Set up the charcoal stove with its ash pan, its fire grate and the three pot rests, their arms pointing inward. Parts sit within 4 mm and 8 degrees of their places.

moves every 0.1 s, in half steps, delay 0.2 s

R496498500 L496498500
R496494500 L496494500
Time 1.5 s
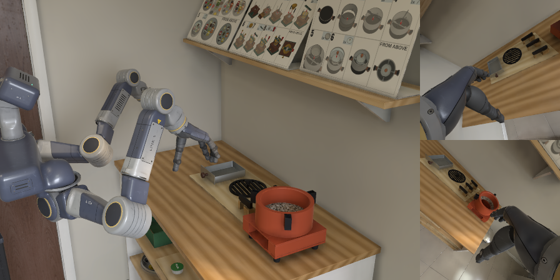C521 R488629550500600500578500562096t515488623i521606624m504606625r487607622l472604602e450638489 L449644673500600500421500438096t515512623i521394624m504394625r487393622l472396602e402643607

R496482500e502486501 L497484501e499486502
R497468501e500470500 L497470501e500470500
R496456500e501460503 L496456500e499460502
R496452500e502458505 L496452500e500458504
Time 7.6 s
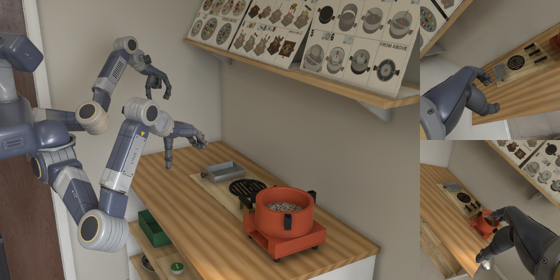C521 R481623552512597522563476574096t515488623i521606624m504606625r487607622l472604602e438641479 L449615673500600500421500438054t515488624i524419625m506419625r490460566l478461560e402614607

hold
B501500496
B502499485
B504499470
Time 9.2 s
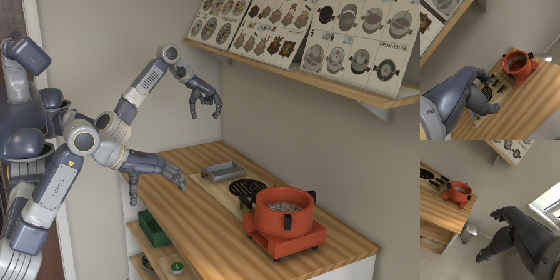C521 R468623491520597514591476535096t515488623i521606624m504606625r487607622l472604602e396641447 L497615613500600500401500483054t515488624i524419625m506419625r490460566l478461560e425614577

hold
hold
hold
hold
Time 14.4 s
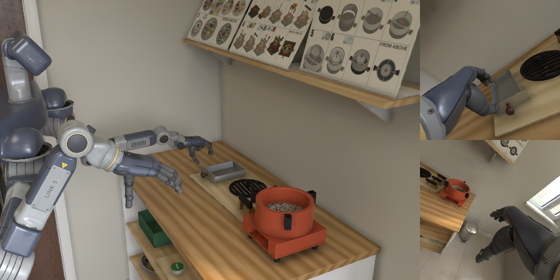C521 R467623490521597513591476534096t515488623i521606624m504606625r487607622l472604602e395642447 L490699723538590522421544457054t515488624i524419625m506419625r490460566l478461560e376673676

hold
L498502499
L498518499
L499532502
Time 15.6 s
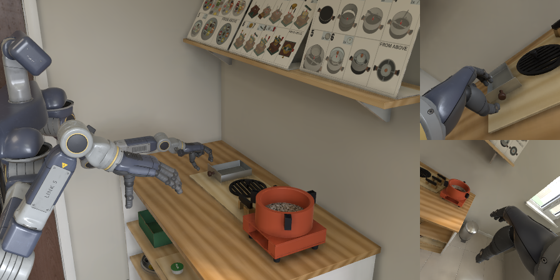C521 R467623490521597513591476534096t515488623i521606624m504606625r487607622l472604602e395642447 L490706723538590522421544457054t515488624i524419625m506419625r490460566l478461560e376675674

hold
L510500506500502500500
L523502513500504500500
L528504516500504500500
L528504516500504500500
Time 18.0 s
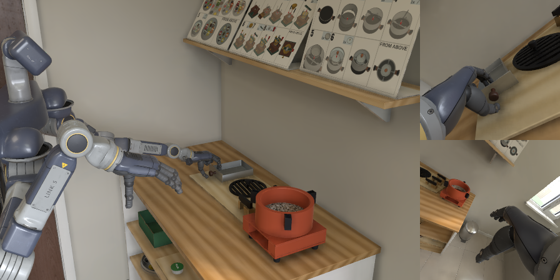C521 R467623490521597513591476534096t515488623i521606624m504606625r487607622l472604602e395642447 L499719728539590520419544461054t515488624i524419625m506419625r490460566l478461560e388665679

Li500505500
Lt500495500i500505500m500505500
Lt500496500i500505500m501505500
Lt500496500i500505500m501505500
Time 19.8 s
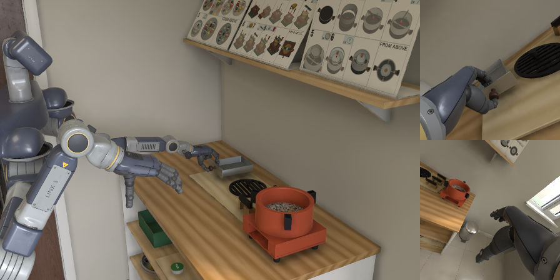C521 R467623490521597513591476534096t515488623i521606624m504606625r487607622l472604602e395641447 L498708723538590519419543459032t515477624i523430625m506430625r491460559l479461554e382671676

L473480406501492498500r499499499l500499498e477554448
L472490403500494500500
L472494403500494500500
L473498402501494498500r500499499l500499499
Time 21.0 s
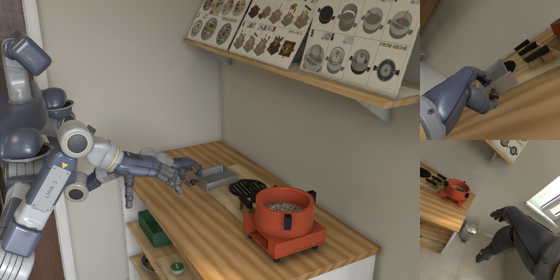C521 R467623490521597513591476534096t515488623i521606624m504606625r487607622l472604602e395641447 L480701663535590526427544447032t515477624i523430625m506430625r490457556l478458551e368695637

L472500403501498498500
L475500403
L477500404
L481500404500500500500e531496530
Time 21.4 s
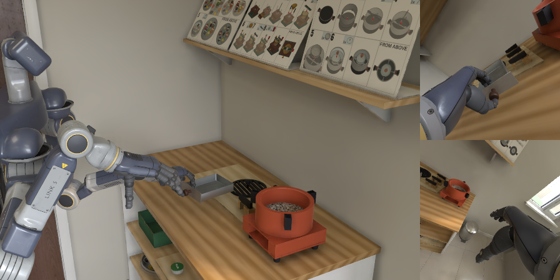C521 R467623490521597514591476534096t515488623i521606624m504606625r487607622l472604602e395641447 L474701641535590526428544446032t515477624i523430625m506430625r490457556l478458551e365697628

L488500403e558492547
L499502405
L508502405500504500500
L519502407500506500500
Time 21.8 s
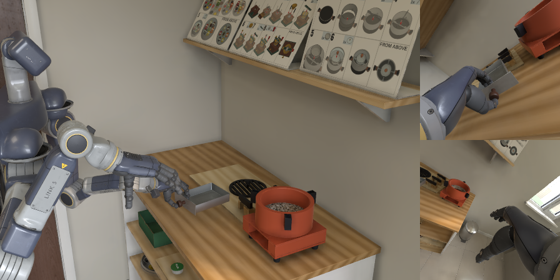C521 R467623490521597514591476534096t515488623i521606624m504606625r487607622l472604602e395641447 L471701619535590526428544446032t515477624i523430625m506430625r490457556l478458551e376695635

L526502406500508500500
L534504409500512500500
L536508412500514500500
L539510416500516500500e565470471
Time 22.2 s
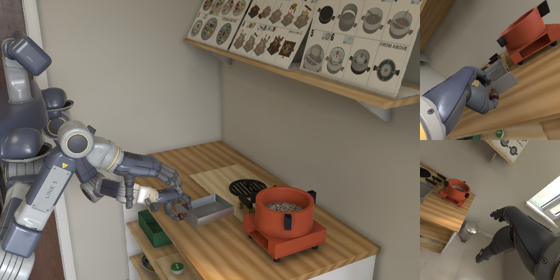C521 R467623490521597514591476534096t515488623i521606624m504606625r487607622l472604602e395641447 L476702598536590525426544449032t515477624i523430625m506430625r490457556l478458551e396690633

L539514419501518498500e557472468
L536516429499516497500e542476467
L531518437498516499500e531480470
L524518449498514499500
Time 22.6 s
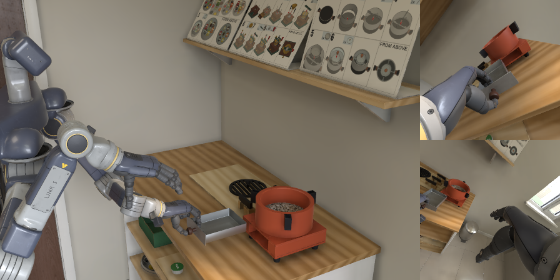C521 R467623490521597514591476534096t515488623i521606624m504606625r487607622l472604602e395641447 L485706579538590521420544459032t515477624i523430625m506430625r490457556l478458551e408684625

L517518462499512497500
L513512473501508498500
L508508482501506498500
L502504492
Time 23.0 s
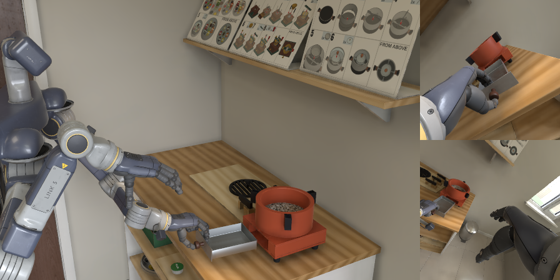C521 R467623490521597514591476534096t515488623i521606624m504606625r487607622l472604602e395641447 L491710568540590517417543466032t515477624i523430625m506430625r490457556l478458551e412681621

R496498502
hold
hold
hold
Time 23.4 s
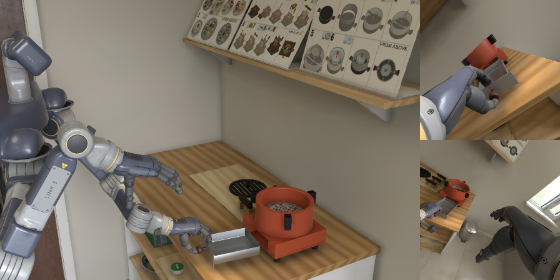C521 R467623490521597514591476534096t515488623i521606624m504606625r487607622l472604602e395641447 L492711566540590516416543468032t515477624i523430625m506430625r490457556l478458551e413681620

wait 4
L496496502
hold
L498498503
hold
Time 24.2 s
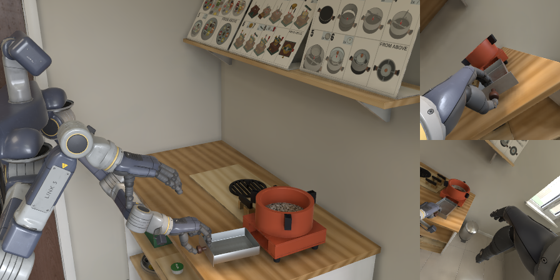C521 R467623490521597514591476534096t515488623i521606624m504606625r487607622l472604602e395641447 L492711566540590516416543468032t515477624i523430625m506430625r490457556l478458551e412681620

hold
L508498509500500496500t501475493
L521500516499498495500
L524500518
L521496516499500497500
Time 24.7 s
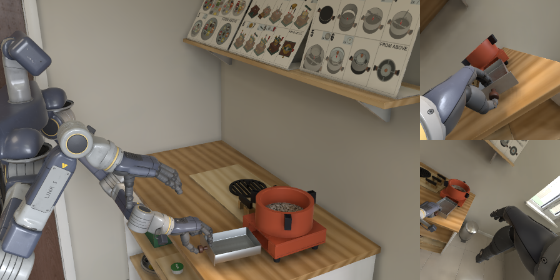C521 R467623490521597514591476534096t515488623i521606624m504606625r487607622l472604602e395641447 L494712568541590516417544467032t514477624i523431625m506430625r490457556l478458551e413681621

L508496518
L497496521
L503498518501498498500
L516498512
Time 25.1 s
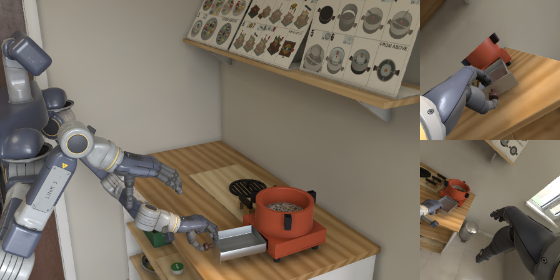C521 R467623490521597514591476534096t515488623i521606624m504606625r487607622l472604602e395641447 L497712572542589516417545467032t513477624i523431625m506430625r490457556l478458551e412681623

L515496506501498498500
hold
L497496501t504475493i499513496
hold
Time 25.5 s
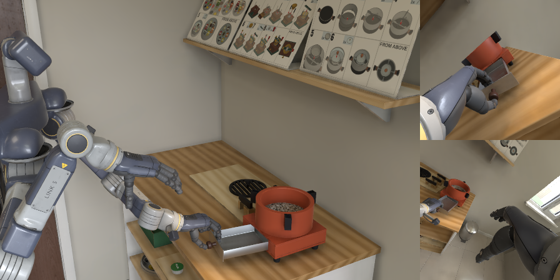C521 R467623490521597514591476534096t515488623i521606624m504606625r487607622l472604602e395641447 L500712573542589517417545466032t513477624i523431625m506430625r490457556l478458551e413680623

hold
hold
hold
L521496500499492497500
L542496499498484496500
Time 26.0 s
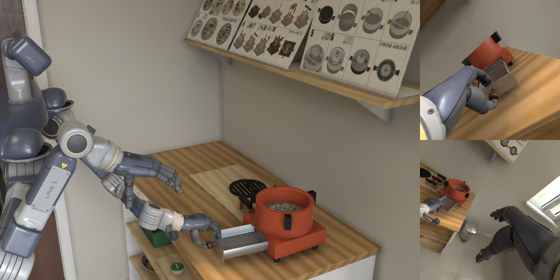C521 R467623490521597514591476534096t515488623i521606624m504606625r487607622l472604602e395641447 L500712573542589517418545466032t514477624i524431625m506430625r490457556l478458551e413680623

L557496505497484498500
L566498517498488499500
L574498528501492498500
L575498534501496498500t505474493
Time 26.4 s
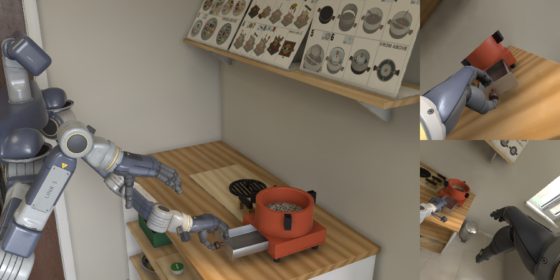C521 R467623490521597514591476534096t515488623i521606624m504606625r487607622l472604602e395641447 L510712574540590519422545457032t514478624i524431625m506430625r490457556l478458551e421673614

L563498534499498497500
L549498528
L525498517
L505496507
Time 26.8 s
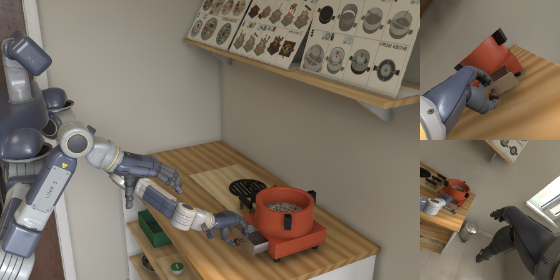C521 R467623490521597514591476534096t515488623i521606624m504606625r487607622l472604602e395641447 L526712580540589521423545454032t514478624i524431625m506430625r490457556l478458551e426665609

hold
hold
L496498502500500500500t503480495i499509497m499510496
L496500502t501493499i500503499m500503499
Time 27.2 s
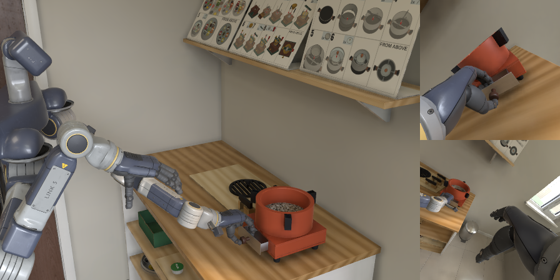C521 R467623490521597514591476534096t515488623i521606624m504606625r487607622l472604602e395641447 L528712581540589521423545454032t514478624i524431625m506430625r490457556l478458551e426665609

L497500501t500501500i500499500m500499500
Lt500502500i500498500m500498500
Lt500503500i500497500m500497500
Lt500504500i500496500m500496500
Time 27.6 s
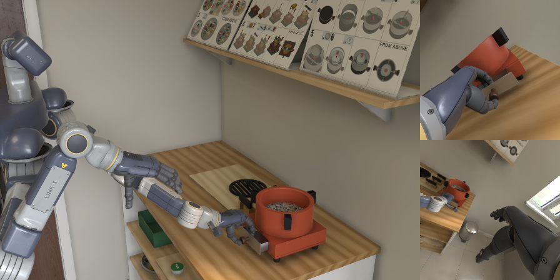C521 R467623490521597514591476534096t515488623i521606624m504606625r487607622l472604602e395641447 L528712581540589521423545454035t514479624i524430625m507429625r490457556l478458551e427664609

Lt501504500i500495500m500495500r500502504l500502504
Lt501502500m500497500l500501503
Li500498500r500502507l501502506
L496494502l500501503
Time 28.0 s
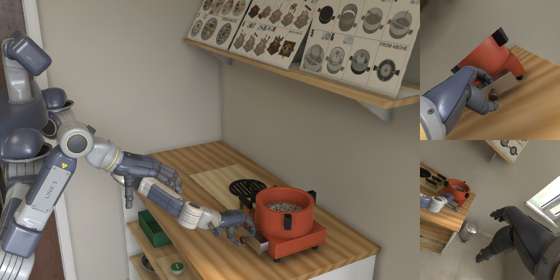C521 R467623490521597514591476534096t515488623i521606624m504606625r487607622l472604602e395641447 L528713581540589521423545454044t514483624i524425625m506424625r490458558l478459552e427664609

L496490502r500500504l500500503
L498484503501504503500t500499500r500500502l500500502
L497478501504510505500r500500502e507498520
L489478499r500500502e504500521
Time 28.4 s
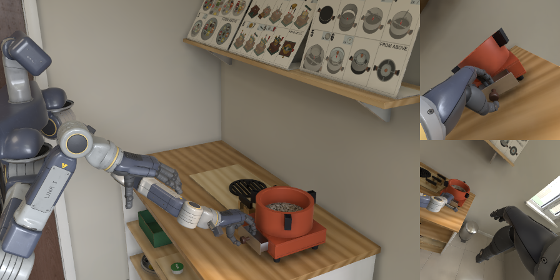C521 R467623490521597514591476534096t515488623i521606624m504606625r487607622l472604602e395641447 L528711581540589521423545455045t515483624i524424625m506423625r490459563l478460557e427665610

L477480492l501500501e498506512
L458494481
L444508473l500500501
L447524476l500501501
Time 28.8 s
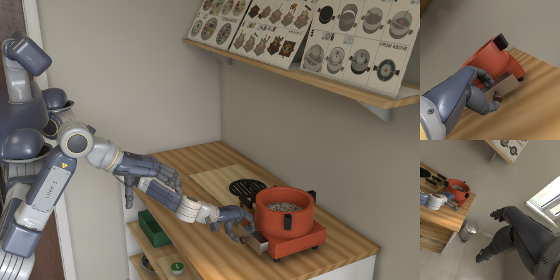C521 R467623490521597514591476534096t515488623i521606624m504606625r487607622l472604602e395641446 L525707580539590521420544459044t515483624i524424625m506423625r490459565l479460558e426667614

L459532483
L481536494
L499532502
L515520511
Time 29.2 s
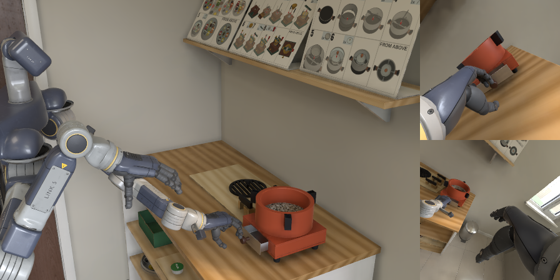C521 R467623490521597514591476534096t515488623i521606624m504606625r487607622l472604602e395641446 L515713575539590521420544459044t515483624i524424625m506423625r490459566l479461559e422671613

L526506515
L531498518
L532498521
L527498518
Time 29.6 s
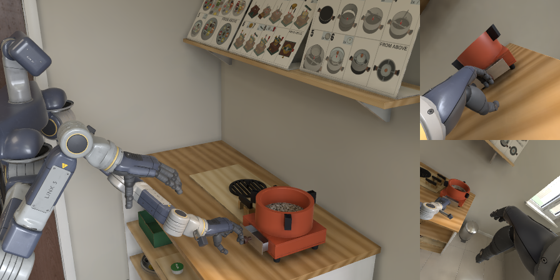C521 R467623490521597514591476534096t515488623i521606624m504606625r487607622l472604602e395641446 L519717577539590521420544459044t515483624i524424625m506424625r490459566l479461560e424669611

L518498513
L508498507
L502500504m501496501
Lm501495501
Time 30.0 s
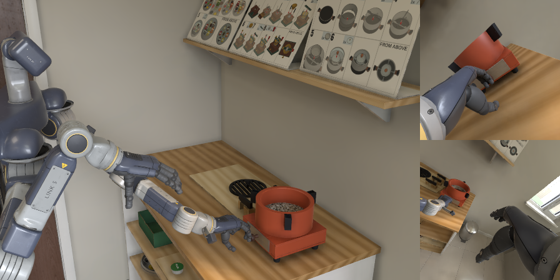C521 R467623490521597514591476534096t515488623i521606624m504606625r487607622l472604602e395641447 L525717580539590521420544459042t515483624i524424625m506427624r490459566l479461560e425667610

Lm501494501
L499500502t500496500i500503500m501499501
L489498496t501491499i499503500m500502500l500500499
L475494488t502478495i499510498m500509498r500500497l501499498
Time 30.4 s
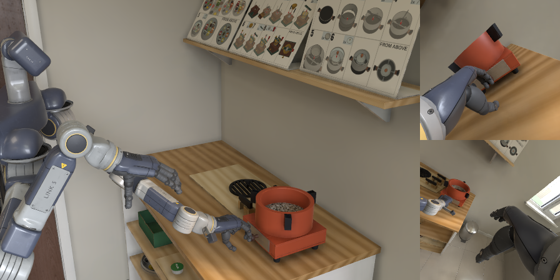C521 R467623490521597514591476534096t515488623i521606624m504606625r487607622l472604602e395641447 L524717580539590521421544458041t515482624i524425625m506427624r490459566l479461560e425667610

L458482481t503468490i498516497m499517495l501500497
L448468482t499505501i500499501m500498501r500500501l500500501
L456454509499502502500i501494502r500500502
L468448544498502503500l500500502e487516559
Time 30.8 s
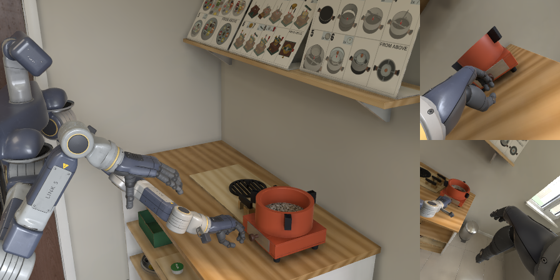C521 R467623490521597514591476534096t515488623i521606624m504606625r487607622l472604602e395641446 L517713576539590520420544459004t517457619i522437623m506439622r490459564l479461557e422671614

L472444569497504505500r500500501e482518572
L468444583497504505500e471524575
L463452594499504506500e461528572
L459460596499506506500e452528567
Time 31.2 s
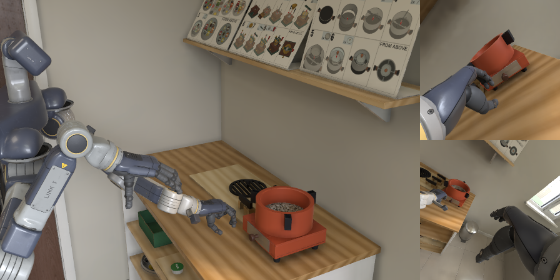C521 R467623490521597514591476534096t515488623i521606624m504606625r487607622l472604602e395641447 L510701589537591518418541460035t515478624i524428626m506428625r490459566l479461559e417676629

L457470600496506507500e445528563
L458478602496504507500e441526554
L458484602499504506500e437522545
L458488602499506506500e434520538
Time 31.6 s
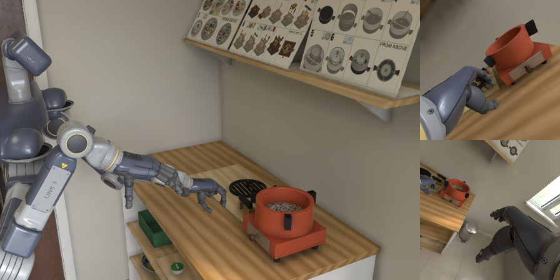C521 R467623490521597514591476534096t515488623i521606624m504606625r487607622l472604602e395642447 L501695611533593514414536463036t515479624i524428626m506428625r490459566l479461559e405683643

L457492604498506508500e435520532
L457494604498504508500e438516524
L457496604498504508500e442512520
L457496604496506507500e445508519
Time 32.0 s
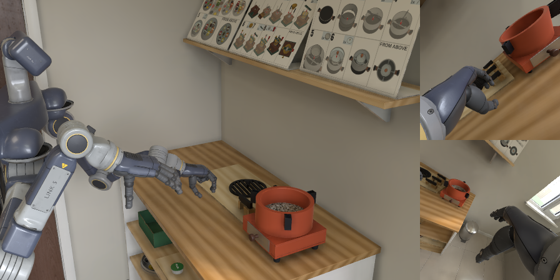C521 R467623490521597514591476534096t515488623i521606624m504606625r487607622l472604602e395642447 L492693633528595511411531466036t515479624i524428626m506428625r490459566l479461559e390687650

L458496602497506505500e451506518
L457498604499506506500e458502517
L455498603498506508500e465498521
L456498601498504508500e470492524
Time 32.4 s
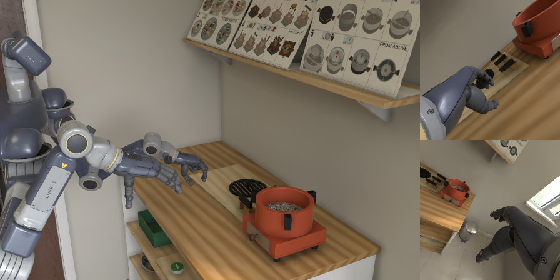C521 R467623490521597514591476534096t515488623i521606624m504606625r487607622l472604602e395642447 L483692656524597508408526470036t515479624i524428626m506428625r490459566l479461559e379689654

L458498602498504508500e474488529
L457498604498506508500e477484533
L457498604499506506500e478482534
L456498601499506506500e482478536
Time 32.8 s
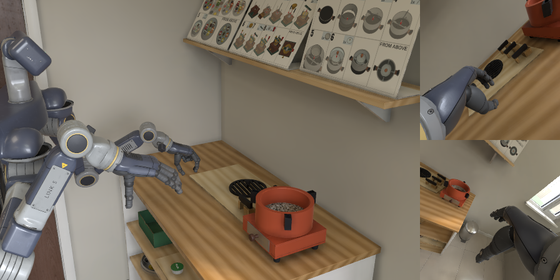C521 R467623490521597514591476534096t515488623i521606624m504606625r487607622l472604602e395642447 L474692678519598505406520473036t515479624i524428626m506428625r490459566l479461559e373686660

L456498601498506508500e484474539
L458498602498506508500e488470541
L458500602499504506500e491468541
L457500600499504506500
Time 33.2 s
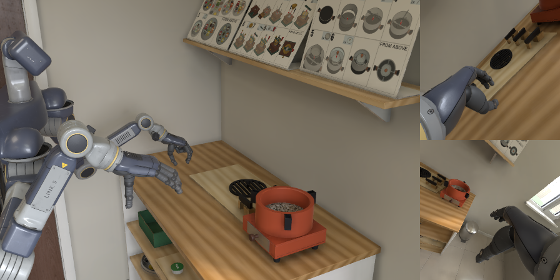C521 R467623490521597514591476534096t515488623i521606624m504606625r487607622l472604602e395642447 L464692701514599503404514478036t515479624i524428626m506428625r490459566l479461559e369681668

L459498592499504506500
L465498581500504504500
L470498568500504504500
L474498554500504504500
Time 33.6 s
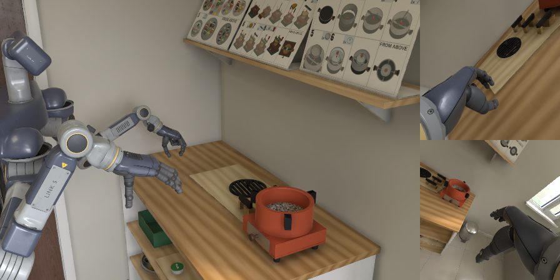C521 R467623490521597514591476534096t515488623i521606624m504606625r487607622l472604602e395642447 L456692722509600502402510481036t515479624i524428626m506428625r490459566l479461559e368674676

L482498540501502503500
L487498527
L492498514502500501500
hold
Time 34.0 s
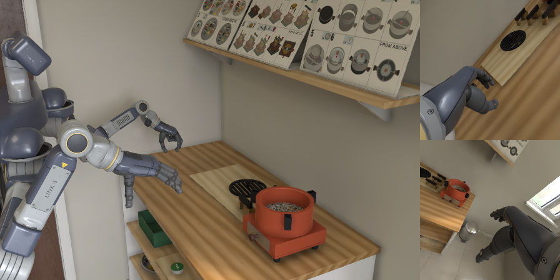C521 R467623490521597513591476534096t515488623i521606624m504606625r487607622l472604602e395642447 L452692731507600501402507483036t515479624i524428626m506428625r490459566l479461559e369669680

hold
hold
hold
hold
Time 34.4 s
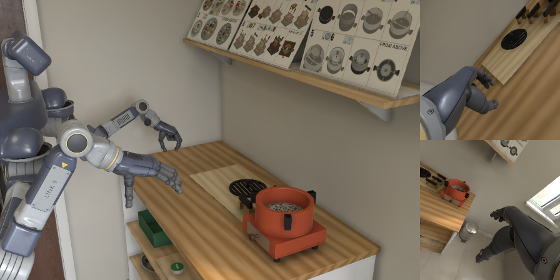C521 R467623490521597513591476534096t515488623i521606624m504606625r487607622l472604602e395642447 L452692732507600502402507483036t515479624i524428626m506428625r490459566l479461559e369669680

L499500497
hold
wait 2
B503501496
B512502486
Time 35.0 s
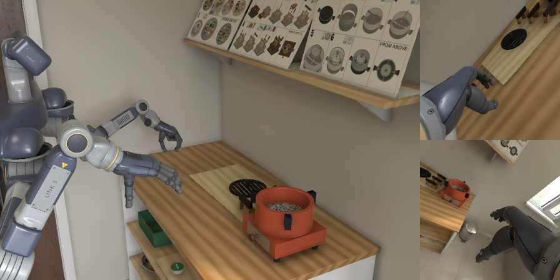C521 R467623490521597513591476534096t515488623i521606624m504606625r487607622l472604602e395642447 L452692732507600502402507483036t515479624i524428626m506428625r490459566l479461559e369669680

B525505471
B536507458
B544508448
L509504500499500502500 B549508443
